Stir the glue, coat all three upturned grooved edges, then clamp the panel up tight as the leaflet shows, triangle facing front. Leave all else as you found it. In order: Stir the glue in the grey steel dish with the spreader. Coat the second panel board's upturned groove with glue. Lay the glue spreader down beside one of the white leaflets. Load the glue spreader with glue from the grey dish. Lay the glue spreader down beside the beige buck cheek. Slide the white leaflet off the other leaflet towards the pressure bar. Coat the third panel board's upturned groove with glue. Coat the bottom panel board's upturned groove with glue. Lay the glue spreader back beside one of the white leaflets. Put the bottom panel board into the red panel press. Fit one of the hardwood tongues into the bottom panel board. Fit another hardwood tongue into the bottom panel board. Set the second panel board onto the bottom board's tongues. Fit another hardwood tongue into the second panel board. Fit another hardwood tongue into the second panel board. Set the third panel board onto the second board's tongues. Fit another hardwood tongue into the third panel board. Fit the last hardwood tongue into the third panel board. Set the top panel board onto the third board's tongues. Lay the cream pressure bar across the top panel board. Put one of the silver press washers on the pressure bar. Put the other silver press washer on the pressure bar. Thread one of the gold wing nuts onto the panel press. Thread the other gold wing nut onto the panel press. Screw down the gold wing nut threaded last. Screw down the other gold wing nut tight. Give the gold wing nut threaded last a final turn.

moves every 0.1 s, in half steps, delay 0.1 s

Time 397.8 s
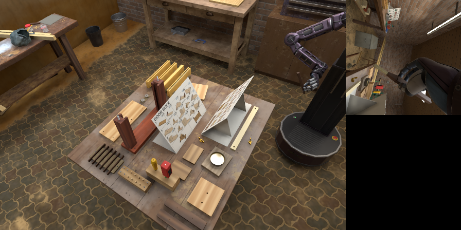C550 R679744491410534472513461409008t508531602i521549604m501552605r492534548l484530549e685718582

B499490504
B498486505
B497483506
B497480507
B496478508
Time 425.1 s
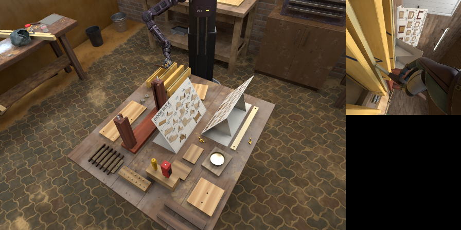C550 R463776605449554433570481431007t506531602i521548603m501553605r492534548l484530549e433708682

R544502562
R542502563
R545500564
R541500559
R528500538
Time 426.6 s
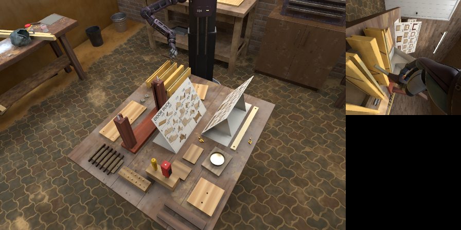C550 R474767622453558434573483434007t506531602i521548603m501553605r492534548l484530549e431702688

R458500448524474486500
R453506443526474485500
R455504441526474485500
R460498443524474486500
R474496457520478490500e504514500
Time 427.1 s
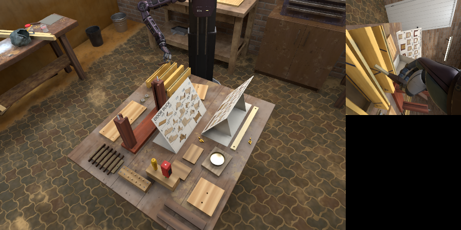C550 R464767608476576440584486448007t506531602i521548603m501553605r492534548l484530549e427691687

R481498475516488496500e507532517
R482500488512494497500e508536520
R485494489509494496500e508530514
R489492483507492495500e507524506
R489494483507494495500
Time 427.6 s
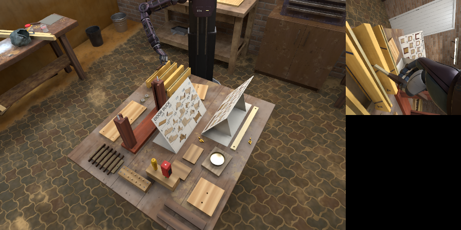C550 R458767603485584448589488455007t506531602i521548603m501553605r492534548l484530549e429697689

R482494477510490494500
R471490466518484491500
R471486464520482490500
R483492479
hold
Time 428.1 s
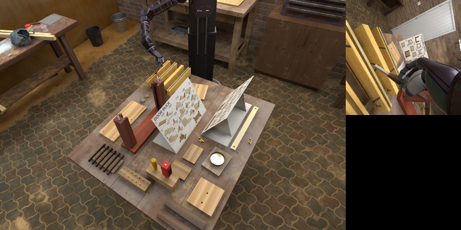C550 R452765596497591458592486464007t506531602i521548603m501553605r492534548l484530549e432704682

hold
hold
hold
R502498499500498500500
B501502499
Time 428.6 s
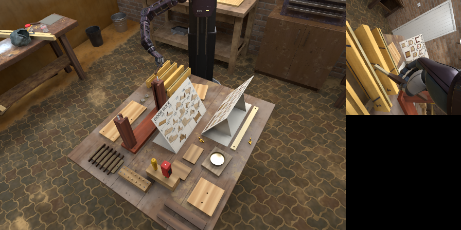C550 R452765596497591458592486464007t506531602i521548603m501553605r492534548l484530549e432704682

B502507497
B503514494
B505520492
B507526490
B509531487
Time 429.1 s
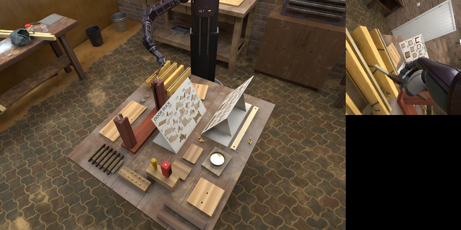C550 R457765596497591458592486463007t506531602i521548603m501553605r492534548l484530549e437704682

B510537485
B512542483
B513547481
B515551479
B516554478
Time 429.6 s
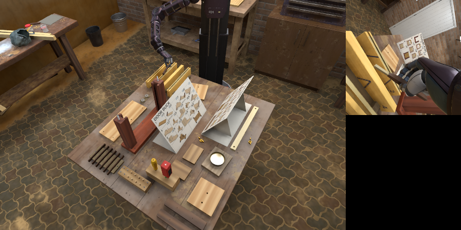C550 R471765594494591458589486458007t506531602i521548603m501553605r492534548l484530549e455704681

B517559476
B517562474
B519565473
B520567472
B520569471
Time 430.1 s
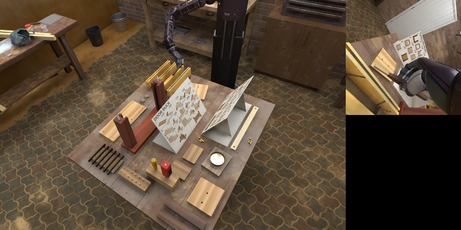C550 R495765588490590459585486448007t506531602i521548603m501553605r492534548l484530549e491704676

B520571471
B521572471
B522572470
B522572470
B521571471
